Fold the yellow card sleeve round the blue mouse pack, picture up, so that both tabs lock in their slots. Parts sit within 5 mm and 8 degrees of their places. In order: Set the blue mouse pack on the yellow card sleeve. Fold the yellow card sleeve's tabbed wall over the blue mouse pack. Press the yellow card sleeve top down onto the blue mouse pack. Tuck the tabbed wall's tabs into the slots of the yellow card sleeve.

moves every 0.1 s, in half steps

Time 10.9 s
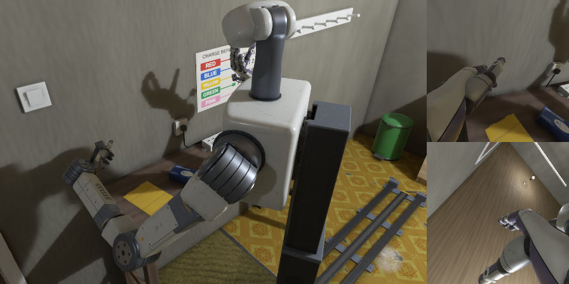C532 R529587558514401504431487428096t515488623i521606624m504606625r487607622l472604602e597664520 L412677490556565552560511421000t565404580i523420605m505416611r487422606l469432591e453667386

R463522486479448478500e525470516 L521572505493512509500
R456522487478448476500 L520564503494510507500
R454524486477450474500 L515548501493508505500
R450528483477452473500 L511534500495506504500
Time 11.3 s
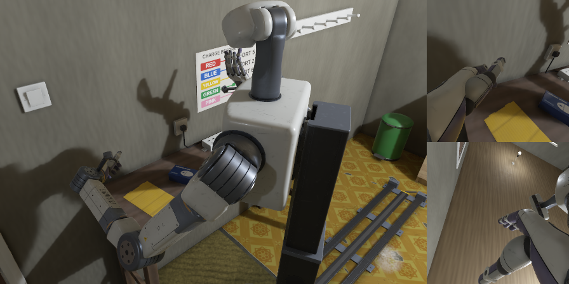C532 R519592556493403521458484411096t515488623i521606624m504606625r487607622l472604602e602658523 L416689490557569545554510416000t565404580i523420605m505416611r487422606l469432591e455668387

R450530483474454471500 L507520502497504503500
R446532482471454470500e517464523 L504510500
R443534481469456469500e514464525
R443536481467458470500e509468524
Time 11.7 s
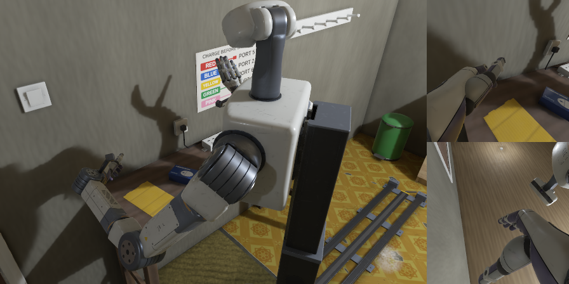C532 R507599553465413534483471406096t515488623i521606624m504606625r487607622l472604602e605652527 L417691490556570544553510416000t565404580i523420605m505416611r487422606l469432591e455669387

R444538483463460471500e505474524
R444542483461462472500e502478523
R442544484461466470500e498482522
R443546481457468472500e495486519
